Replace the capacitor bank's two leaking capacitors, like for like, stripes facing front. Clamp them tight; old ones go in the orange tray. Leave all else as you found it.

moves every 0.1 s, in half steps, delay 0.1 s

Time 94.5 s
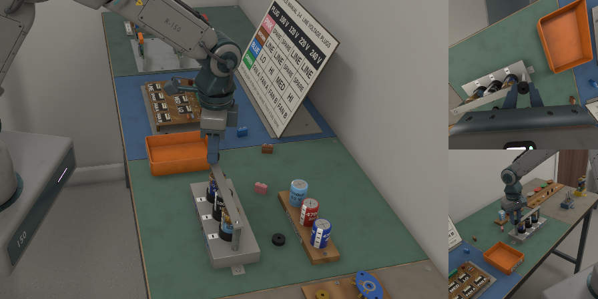C536 R501657460500600500506500600023e435550428

R502500499502384499500
R502500499502382499500e512518456
R502500499503382501500
R502500499503384501500
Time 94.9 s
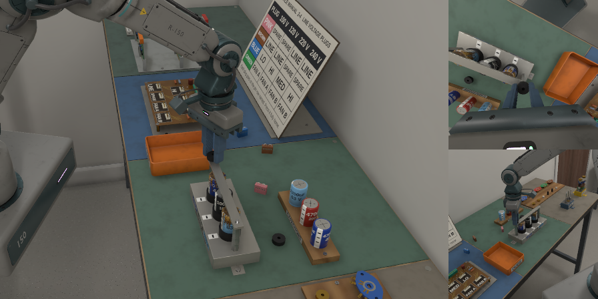C536 R501657460500600499425500566023e437553421

R500500500503384501500
R500500500503384501500e516532452
R500500500503384501500
R500500500503384501500
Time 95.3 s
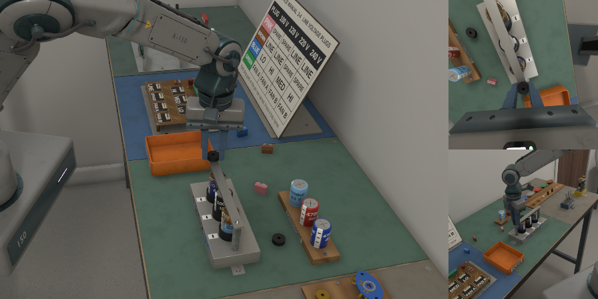C536 R501657460500600500400500491023e439558412

R500500500502384499500e518538455
R500500500502384499500
R500500500502384499500
R500500500502390499500
